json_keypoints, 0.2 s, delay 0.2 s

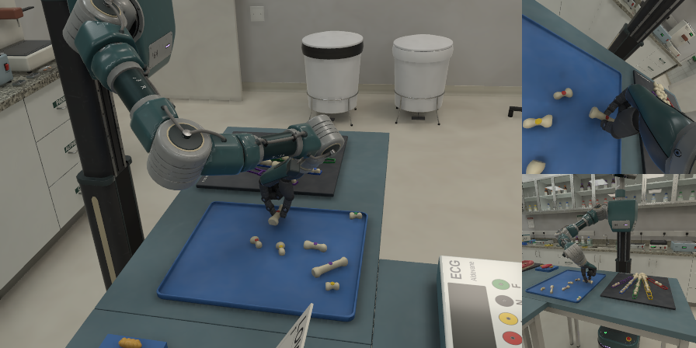R 398 -113 33, 0 0 -100, -97 25 0, 2, tips 15 34 124, 16 57 126, 6 44 66, -10 40 58, -22 40 53. Base. Camera 651 -1130 687, -24 85 -47, 97 24 -6
{"arm": {"points": [398.5, -113.0, 153.2, 408.7, -115.6, 33.2, 387.9, -110.1, 33.3], "thumb": [14.9, 34.3, 124.4], "index": [16.3, 57.2, 125.6], "middle": [6.1, 44.3, 65.8], "ring": [-9.8, 40.4, 57.9], "little": [-21.5, 40.3, 52.8]}, "base": [0.0, 0.0, 0.000]}

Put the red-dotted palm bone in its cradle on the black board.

{"arm": {"points": [372.6, -49.6, 177.0, 381.3, -54.1, 57.0, 362.7, -46.7, 57.1], "thumb": [15.9, 45.2, 121.4], "index": [17.9, 46.5, 121.8], "middle": [6.1, 45.3, 63.2], "ring": [-9.8, 40.7, 57.2], "little": [-21.4, 40.8, 51.6]}, "base": [0.1, 0.0, 0.000]}
